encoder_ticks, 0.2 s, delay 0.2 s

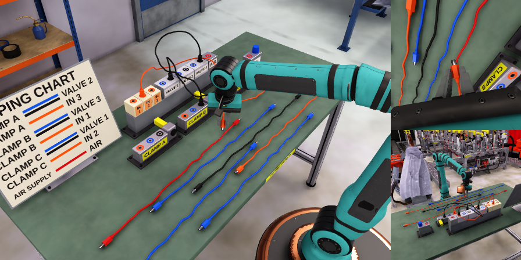R joints -15 -12 116 -6 73 65, 528 98 101, 8 -9 -99, 75 66 0, 17. Base. Camera -70 816 908, 53 -51 -67, -70 -72 0
1881,1911,3366,1976,2880,2785,17,0,0,2048

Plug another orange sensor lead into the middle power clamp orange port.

1812,1888,3383,1846,2786,2726,0,0,0,2048
